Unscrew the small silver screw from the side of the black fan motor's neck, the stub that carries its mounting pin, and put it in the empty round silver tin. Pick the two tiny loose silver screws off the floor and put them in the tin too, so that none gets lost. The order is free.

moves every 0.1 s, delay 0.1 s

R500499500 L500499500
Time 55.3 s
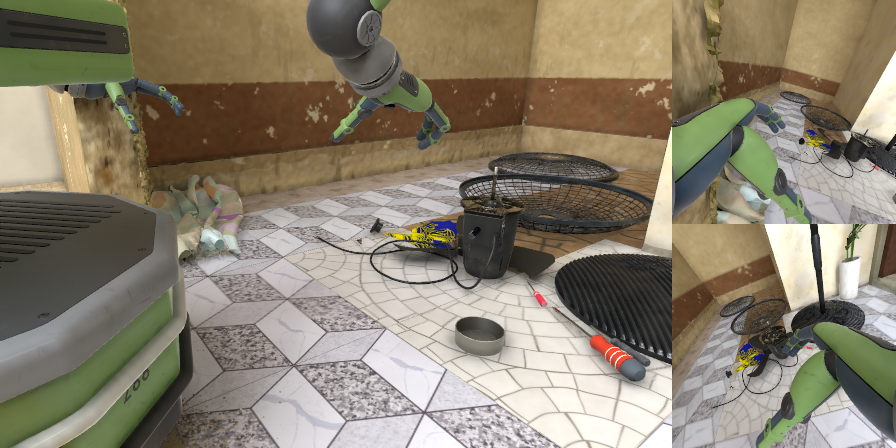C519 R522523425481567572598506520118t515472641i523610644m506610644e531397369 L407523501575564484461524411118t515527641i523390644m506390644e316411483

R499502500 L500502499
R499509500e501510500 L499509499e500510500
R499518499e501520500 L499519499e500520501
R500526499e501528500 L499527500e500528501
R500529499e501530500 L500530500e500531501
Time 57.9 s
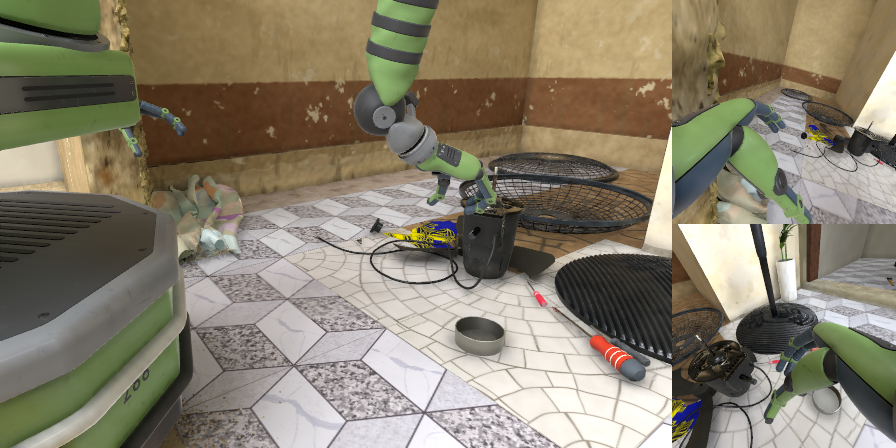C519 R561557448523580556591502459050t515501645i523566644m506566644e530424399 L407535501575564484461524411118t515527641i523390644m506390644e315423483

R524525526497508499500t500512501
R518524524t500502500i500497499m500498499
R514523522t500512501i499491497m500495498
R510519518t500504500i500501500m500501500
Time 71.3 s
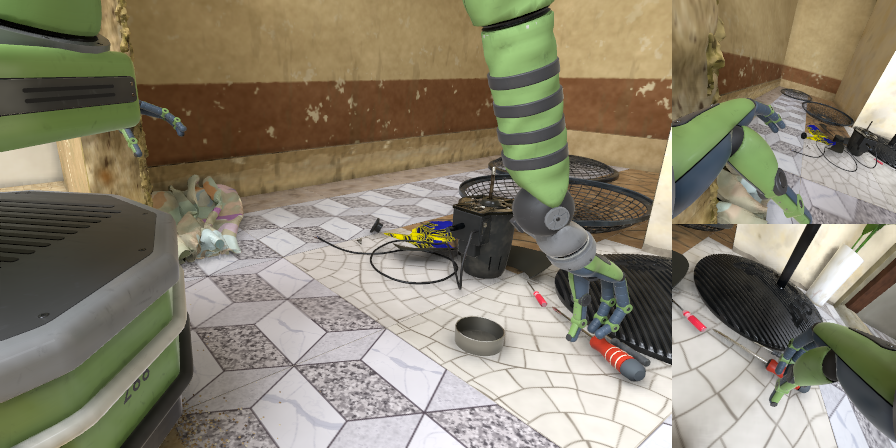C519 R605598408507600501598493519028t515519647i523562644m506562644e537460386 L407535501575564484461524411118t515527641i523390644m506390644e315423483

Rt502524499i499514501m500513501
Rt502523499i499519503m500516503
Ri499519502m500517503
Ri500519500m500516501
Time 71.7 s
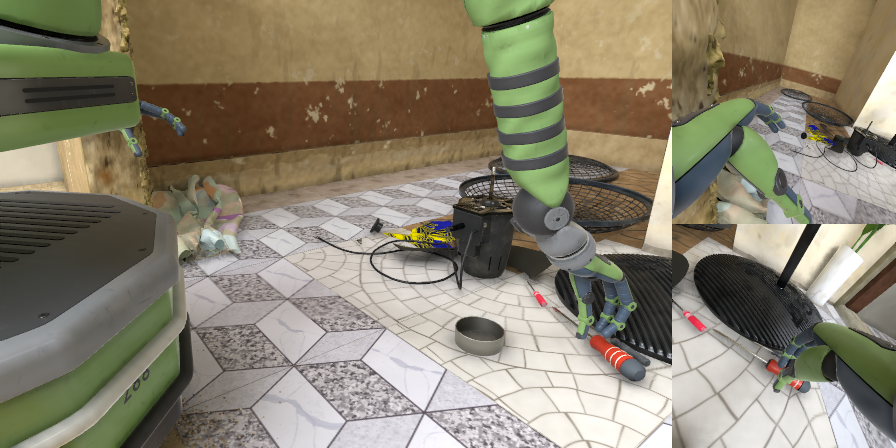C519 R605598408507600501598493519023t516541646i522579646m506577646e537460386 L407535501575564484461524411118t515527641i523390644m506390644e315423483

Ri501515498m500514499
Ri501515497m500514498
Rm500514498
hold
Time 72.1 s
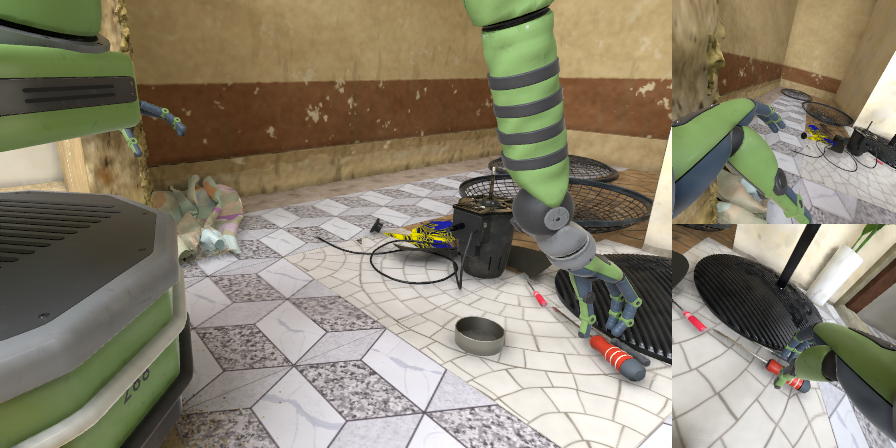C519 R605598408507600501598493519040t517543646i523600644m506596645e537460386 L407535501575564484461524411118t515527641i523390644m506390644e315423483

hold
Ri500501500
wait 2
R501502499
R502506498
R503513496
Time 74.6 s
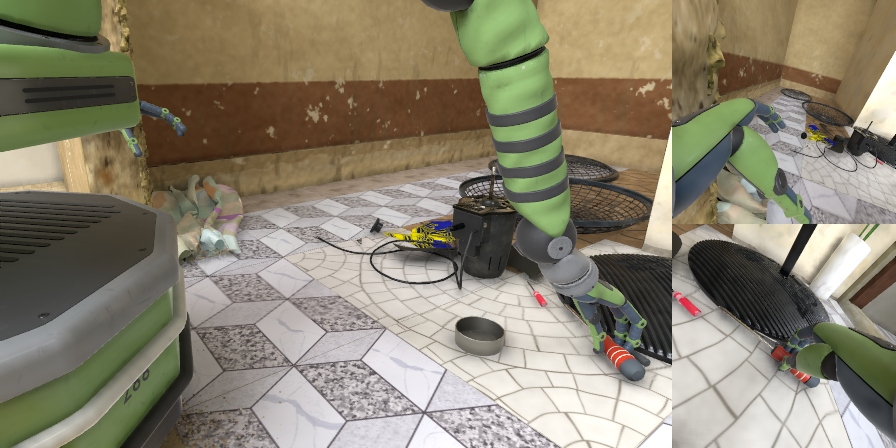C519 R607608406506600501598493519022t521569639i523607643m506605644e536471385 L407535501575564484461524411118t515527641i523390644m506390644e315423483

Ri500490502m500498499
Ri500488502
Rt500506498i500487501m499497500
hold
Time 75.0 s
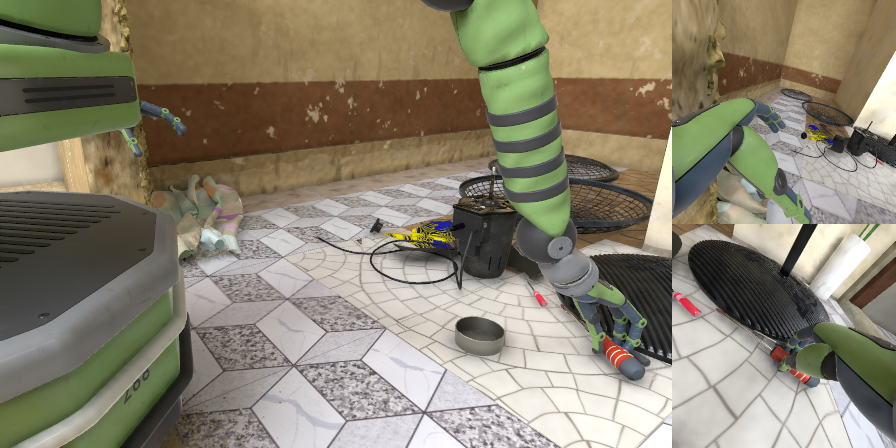C519 R607608406507600501598493519021t521568640i524604644m506604643e536471385 L407535501575564484461524411118t515527641i523390644m506390644e315423483

hold
hold
Rt504522489i499488500m501484501
Rt504524488i499487500
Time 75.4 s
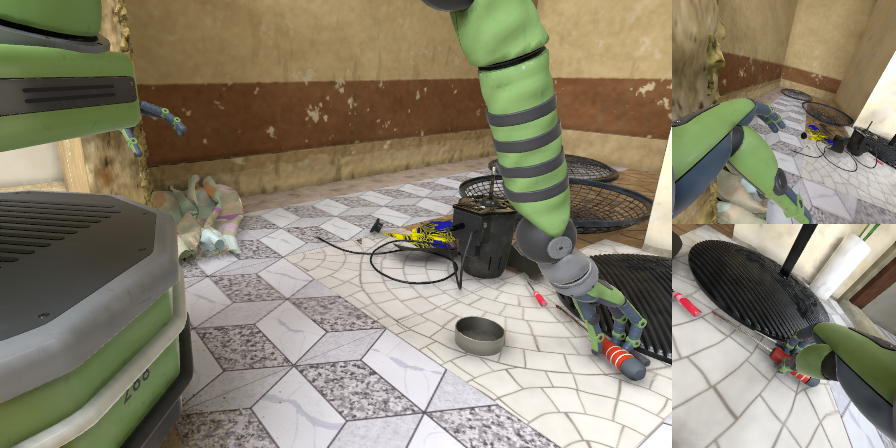C519 R607608406507600501598493519021t520567641i524602644m505603643e536471385 L407535501575564484461524411118t515527641i523390644m506390644e315423483

Rm501485500
Rm501487500
Rt502522489
hold
hold
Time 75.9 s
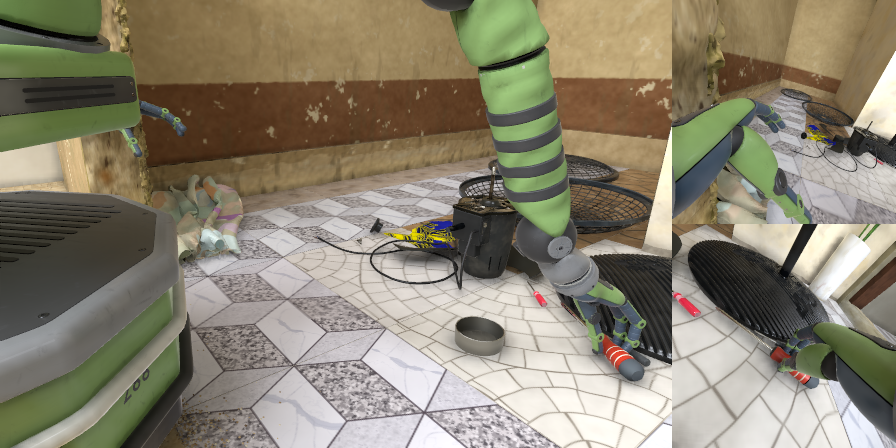C519 R607608406507600501598493519019t521568641i524603644m506600644e536471385 L407535501575564484461524411118t515527641i523390644m506390644e315423483

hold
hold
R500495500
R499491500
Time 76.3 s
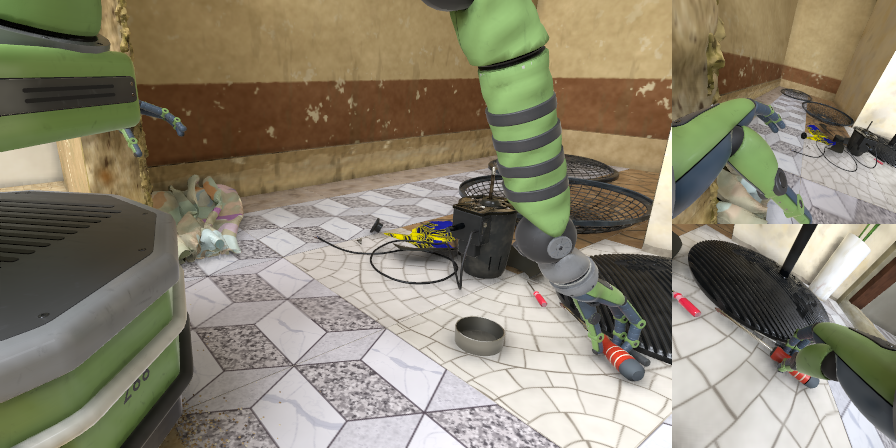C519 R607608406507600501598493519019t521568641i524603644m506601644e536471385 L407535501575564484461524411118t515527641i523390644m506390644e315423483

R500482500
R501473501
R501467502500497501500
R501464505499495503500
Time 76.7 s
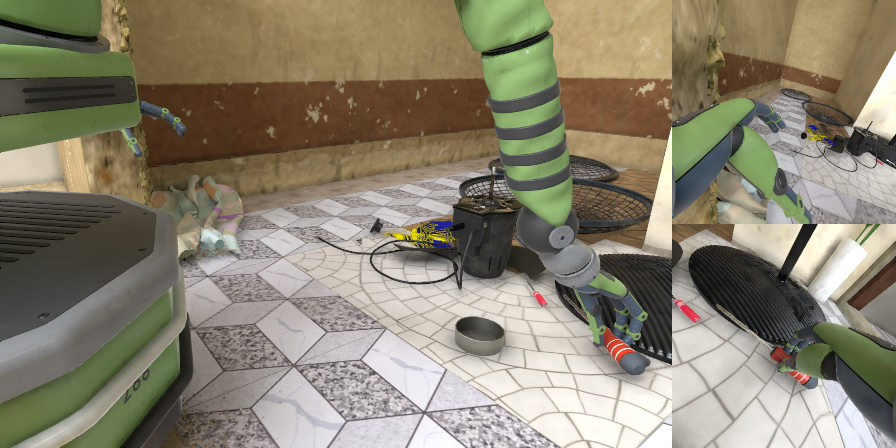C519 R607604406507600501598493519019t521567641i524603643m506600644e537466385 L407535501575564484461524411118t515527641i523390644m506390644e315423483

R502464509498490507500
R503465513497486510500
R504466515497483512500
R505467516496481513500
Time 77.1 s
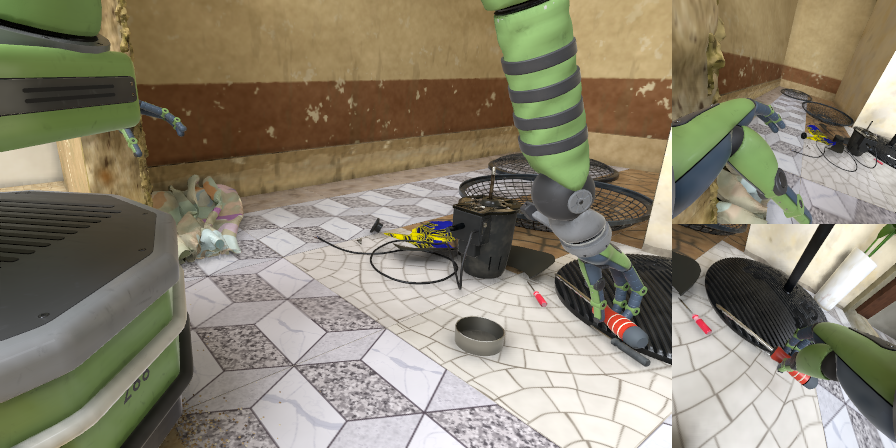C519 R607594409501600500596499527019t521567641i524602643m506600644e538456383 L407535501575564484461524411118t515527641i523390644m506390644e315423483

R505467517496480514500
R505466518496480515500
R504467518496480515500
R504467518496480514500
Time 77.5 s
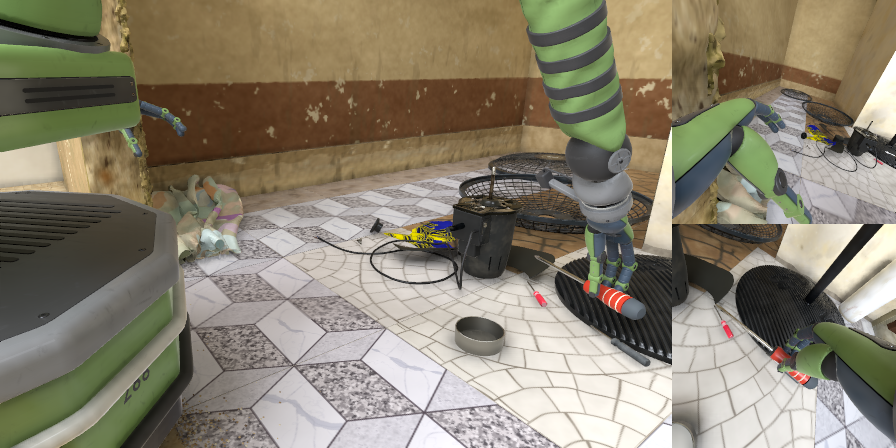C519 R608584414485599493586516548019t521567641i524602643m506600644e539452378 L407535501575564484461524411118t515527641i523390644m506390644e315423483

R503468519496481514500
R501471520497482513500
R497476521498486510500
R492483522498490507500
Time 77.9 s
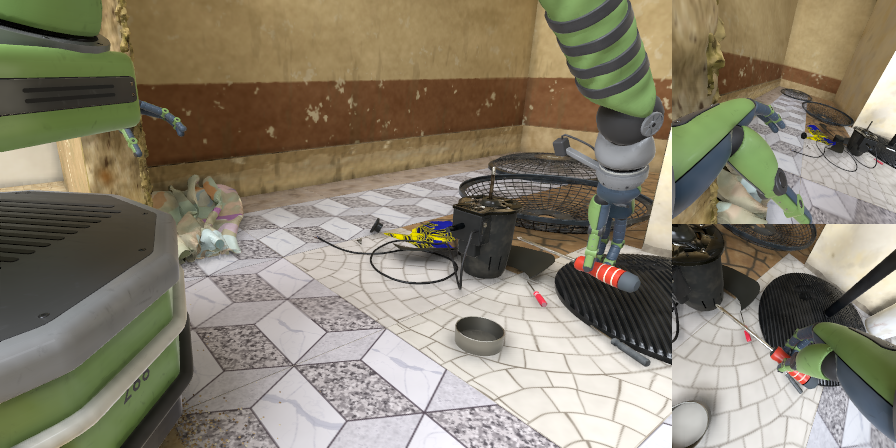C519 R608575419474596486573529562019t521567641i524602643m506600644e539454378 L407535501575564484461524411118t515527641i523390644m506390644e315423483

R488489524499494504500
R485494523
R486497519
R489497515
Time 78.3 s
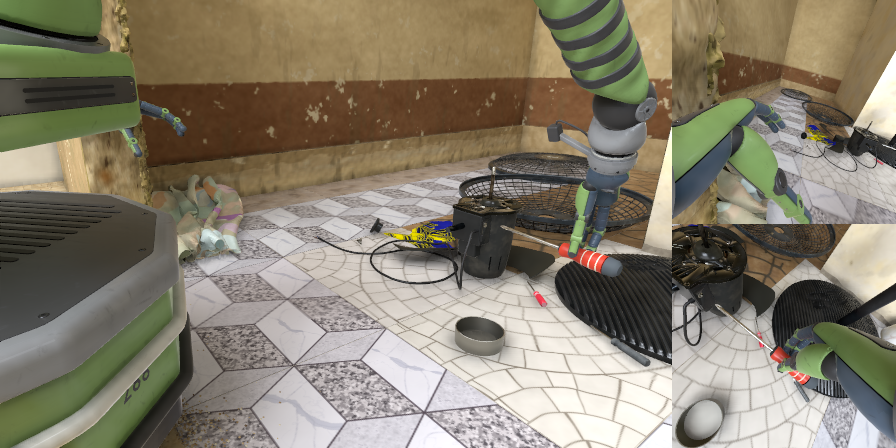C519 R604572426470593482565534568019t521567641i524602643m506600644e538455382 L407535501575564484461524411118t515527641i523390644m506390644e315423483

hold
hold
R499498502
hold
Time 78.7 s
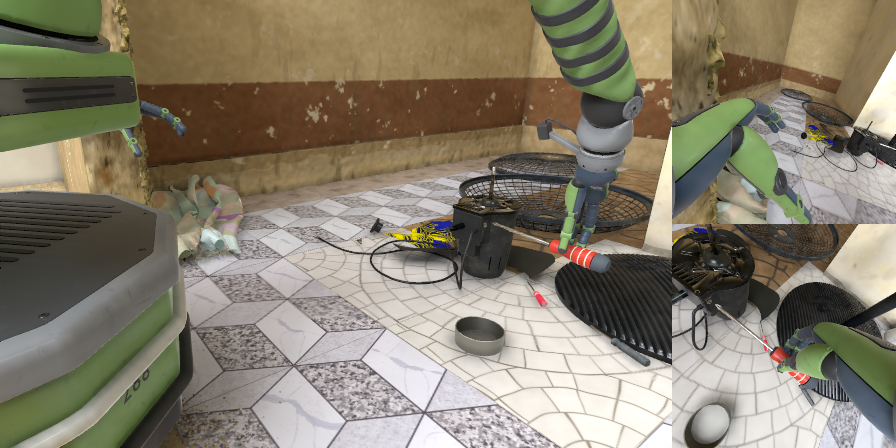C519 R602571429469593482565535568019t521567641i524602643m506600644e538453384 L407535501575564484461524411118t515527641i523390644m506390644e315423483

hold
hold
R499499500502500498500
R499500500503500495500
R497502499506500490500
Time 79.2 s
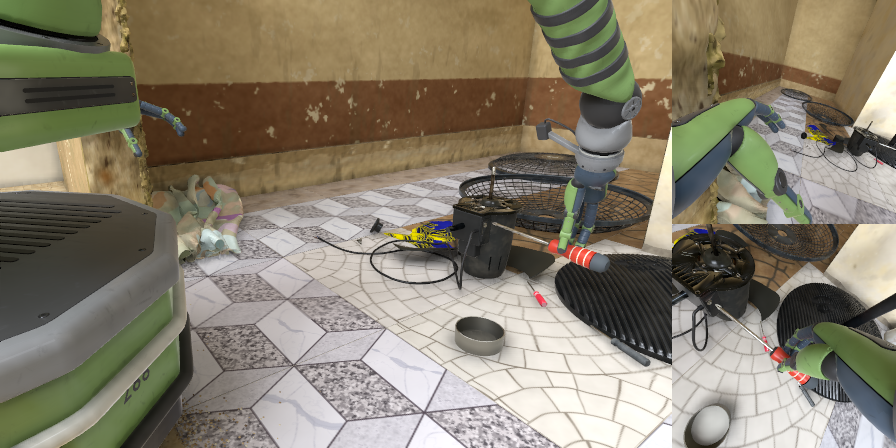C519 R602571430470594482565534568019t521567641i524602643m506600644e538453384 L407535501575564484461524411118t515527641i523390644m506390644e315423483

R496504499509500486500
R495505498512501482500
R494505499513501479500
R494506498514501478500
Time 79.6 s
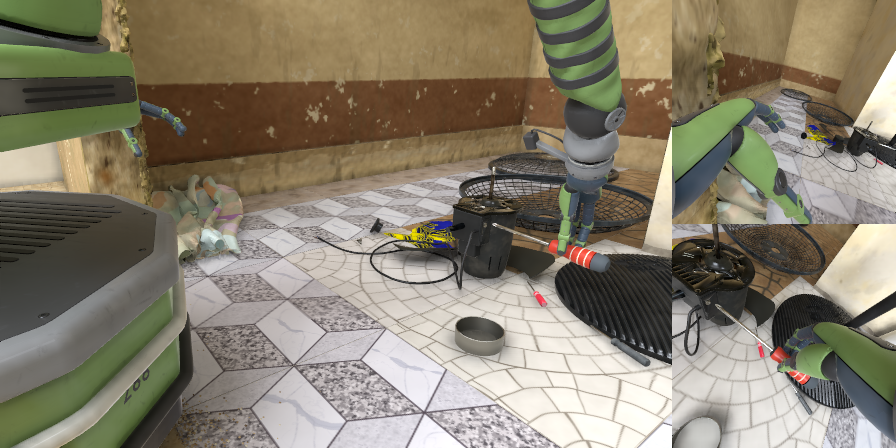C519 R602574430484598491569518570019t521567641i524602643m506600644e539448379 L407535501575564484461524411118t515527641i523390644m506390644e315423483

R493506499514500478500
R494507499514500478500
R494507499514500478500
R494508499515501478500
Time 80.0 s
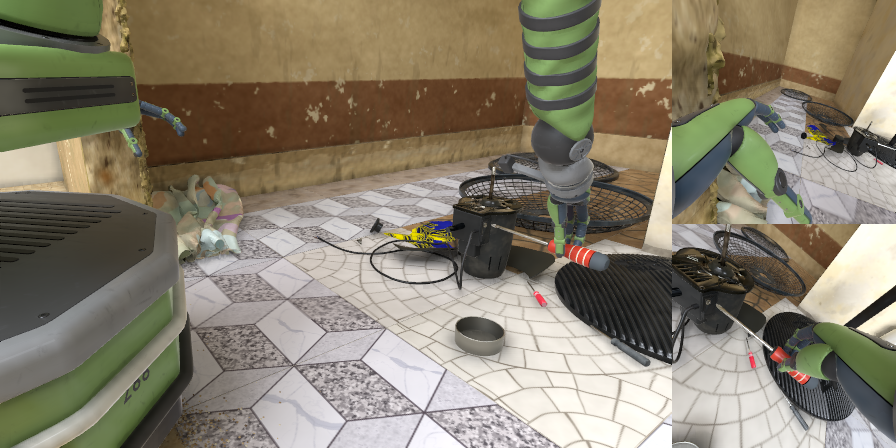C519 R602576430504600503571495570019t521567641i524602643m506600644e540448367 L407535501575564484461524411118t515527641i523390644m506390644e315423483

R495508499515501478500
R495508500515501478500
R495508500514501478500e491548467
R494507500513500481500
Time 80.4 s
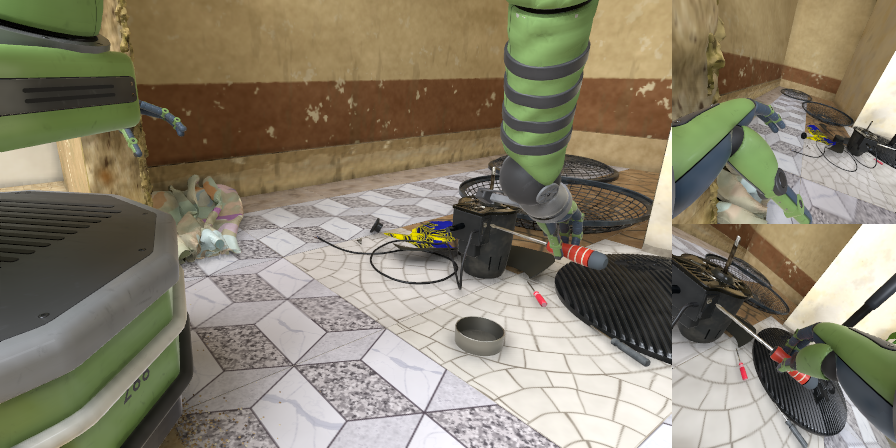C519 R601579431527595517567468567019t521567641i524602643m506600644e539458355 L407535501575564484461524411118t515527641i523390644m506390644e315423483

R495506500510500484500
R496503501507500489500
hold
hold
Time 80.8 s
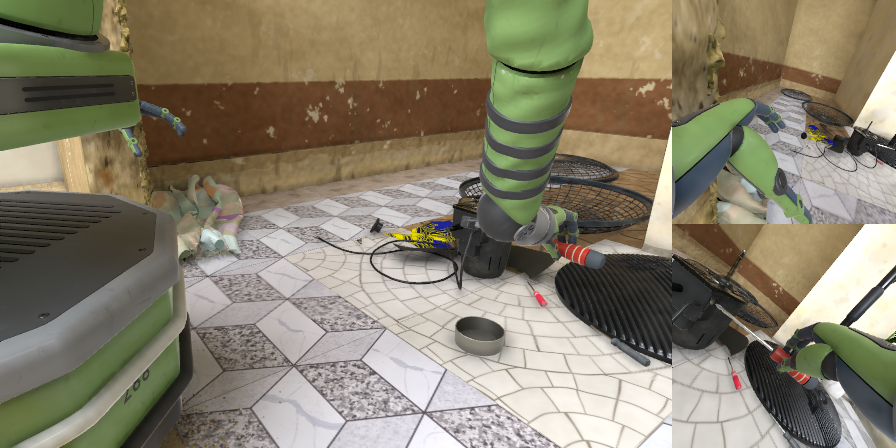C519 R601581432544585528559449562019t521567641i524602643m506600644e536469348 L407535501575564484461524411118t515527641i523390644m506390644e315423483

R500499500
hold
hold
hold
R499499501
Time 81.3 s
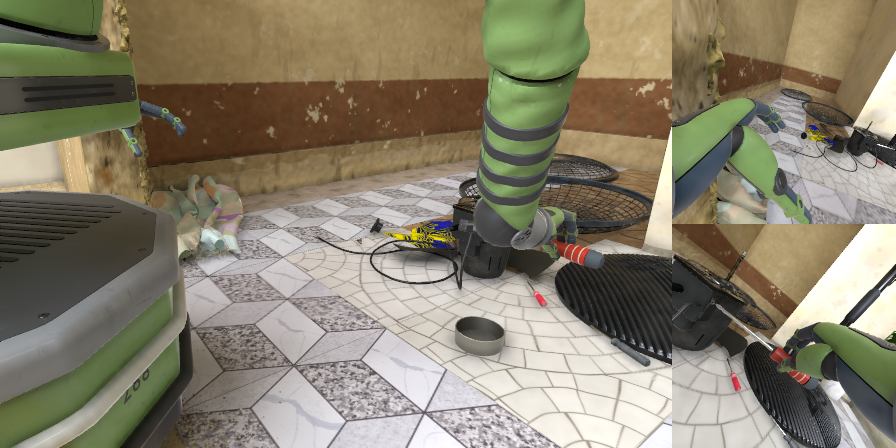C519 R601581432546584529559447561019t521567641i524602643m506600644e536471348 L407535501575564484461524411118t515527641i523390644m506390644e315423483

R499500502
hold
hold
R499499501
R498498502
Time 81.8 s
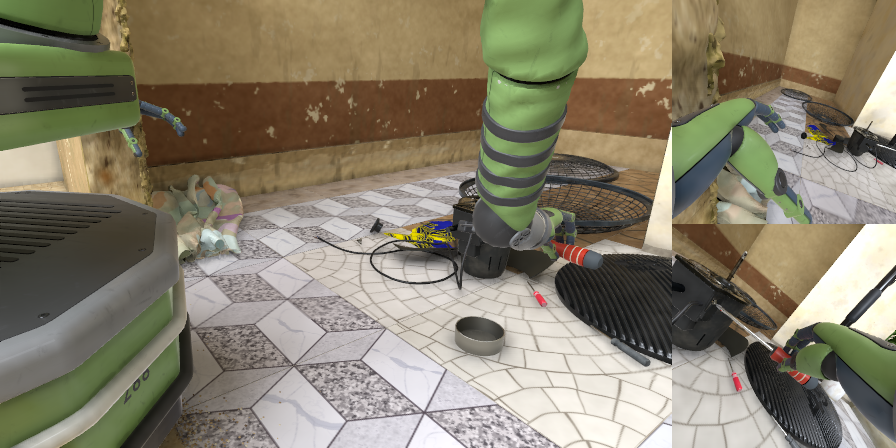C519 R601581432546584529559447562019t521567641i524602643m506600644e536472348 L407535501575564484461524411118t515527641i523390644m506390644e315423483

hold
hold
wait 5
R500498500
R500498499
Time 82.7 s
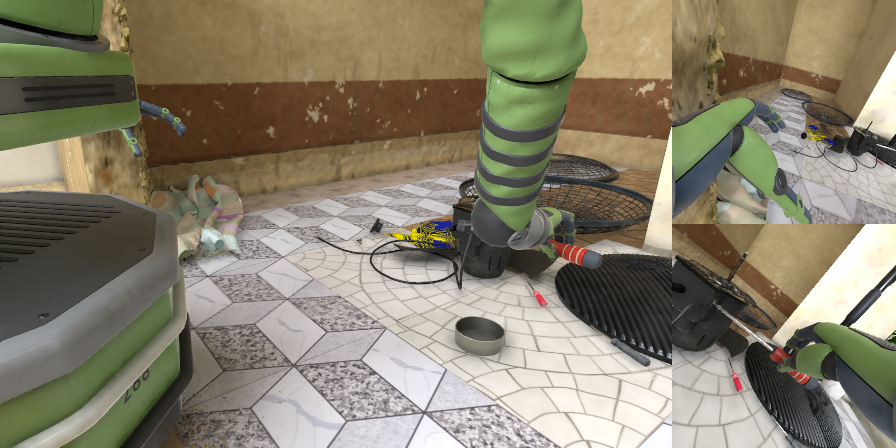C519 R600581433546584529559447561019t521567641i524602643m506600644e536472348 L407535501575564484461524411118t515527641i523390644m506390644e315423483

hold
hold
hold
R499498501
hold
hold
hold
R499498501
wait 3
R500498499
R501498497
R502498497
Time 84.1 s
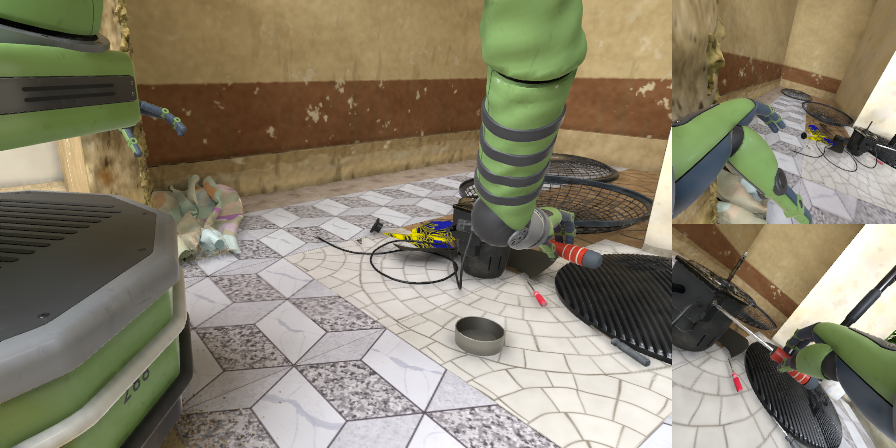C519 R600581433546584529559447561019t521567641i524602643m506600644e536471348 L407535501575564484461524411118t515527641i523390644m506390644e315423483

hold
R501498499
R499498501
R498498502
